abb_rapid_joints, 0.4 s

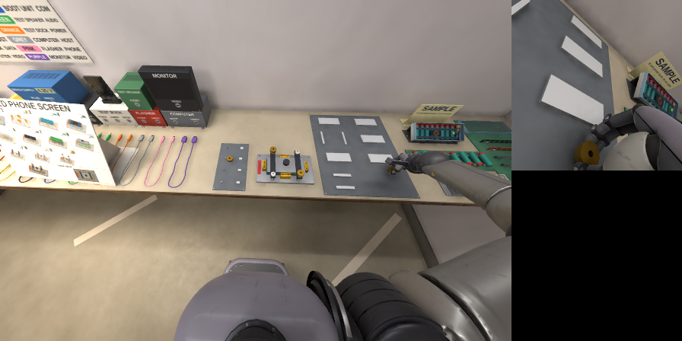R joints 122 70 20 74 85 25 -137, 508 -529 21, 0 0 -100, 87 -50 0, 20, tips 13 22 104, 20 55 106, 5 55 105, -8 34 48. Torso joints 764. Base. Head 2 58. Camera 120 0 599, 53 2 -85, 4 -100 0
MoveAbsJ [122.1,69.9,20.5,73.5,85.1,24.5,-137.1], vmax, fine, tool0;
g_MoveTo 19.9;
Set_thumb [12.8,22.5,104.2];
Set_index [19.9,55.0,105.6];
Set_middle [4.9,54.9,105.2];
Set_ring [-8.2,34.4,48.2];
Set_torso [764.4];
Set_base [0.0,0.0,0.0];
Set_head [2.4,57.9];

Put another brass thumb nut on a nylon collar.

MoveAbsJ [137.3,73.4,18.9,85.6,78.7,35.2,-137.5], vmax, fine, tool0;
g_MoveTo 4.9;
Set_thumb [13.8,37.7,99.6];
Set_index [18.5,46.2,103.3];
Set_middle [4.8,47.3,102.0];
Set_ring [-8.2,35.6,47.1];
Set_base [-0.2,0.0,0.0];
